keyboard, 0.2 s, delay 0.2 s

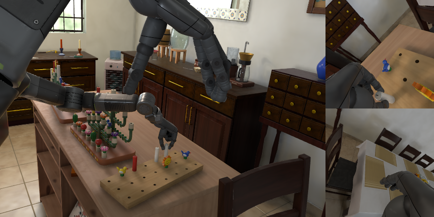R 23 103 377, 0 100 0, 98 0 17, 96, tips 15 -12 123, 21 106 124, 4 106 125, -13 107 122, -28 104 102. L 65 560 1090, -1 100 1, -93 0 -37, 5, tips 15 -31 125, 16 -58 126, 7 -44 74, -10 -40 65, -21 -40 59. Base. Camera 637, 3 34 94, 100 -8 0

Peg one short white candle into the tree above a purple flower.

L> a5 r27 w1 x5 middle 0 0 -2 ring 0 0 -2 little 0 -1 -2
